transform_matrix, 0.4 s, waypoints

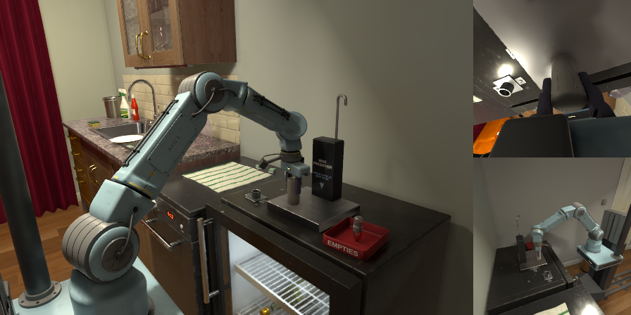R 658 68 85, 0 1 -100, -19 -98 0, 37. Base. Camera -49 -628 474, 56 78 -28, 80 -59 -4
matrix: 0.981 -0.194 -0.003 0.658 -0.194 -0.981 0.005 0.068 -0.004 -0.005 -1.000 0.085; gripper: 0.037
base: 0.000 0.000 0.000

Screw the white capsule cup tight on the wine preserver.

matrix: 0.437 -0.900 0.000 0.672 -0.900 -0.437 -0.007 0.058 0.006 0.003 -1.000 0.085; gripper: 0.000
